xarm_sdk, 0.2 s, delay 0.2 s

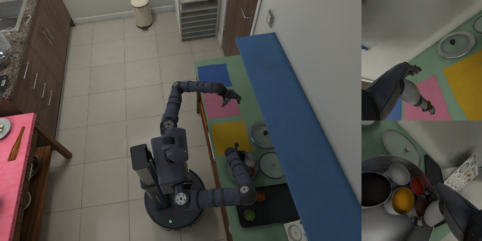R 458 -119 823, -15 -21 -97, 82 -57 0, 38, tips 15 10 124, 15 81 125, 6 45 63, -10 42 56, -22 42 51. L 530 340 953, 0 0 -100, -100 0 0, 96, tips 15 12 123, 21 -106 124, 4 -106 125, -13 -107 122, -28 -104 102. Base. Camera 52 -527 2378, 7 50 -86, 97 -23 -6
right.set_servo_cartesian([457.9, -119.1, 823.2, 179.9, 15.0, 54.9])
right.set_gripper_position(336)
right.move_thumb(15.2, 10.2, 124.4)
right.move_index(15.2, 80.8, 125.5)
right.move_middle(6.1, 45.4, 62.7)
right.move_ring(-10.1, 42.2, 56.2)
right.move_little(-22.0, 42.1, 51.0)
left.set_servo_cartesian([530.3, 339.7, 953.0, 180.0, 0.0, -90.0])
left.set_gripper_position(850)
left.move_thumb(15.1, 12.0, 123.1)
left.move_index(21.1, -105.7, 124.2)
left.move_middle(4.0, -106.2, 125.3)
left.move_ring(-12.5, -106.9, 121.5)
left.move_little(-28.1, -104.4, 102.2)
base.move(0.0, 0.0, 0.0)

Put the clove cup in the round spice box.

right.set_servo_cartesian([457.3, -119.4, 821.8, 179.9, 14.9, 54.9])
right.set_gripper_position(198)
right.move_thumb(15.9, 24.7, 123.4)
right.move_index(16.3, 67.0, 123.4)
right.move_ring(-10.5, 41.6, 56.9)
right.move_little(-21.6, 42.1, 50.8)
left.set_servo_cartesian([530.0, 339.9, 952.8, 180.0, 0.0, -90.0])
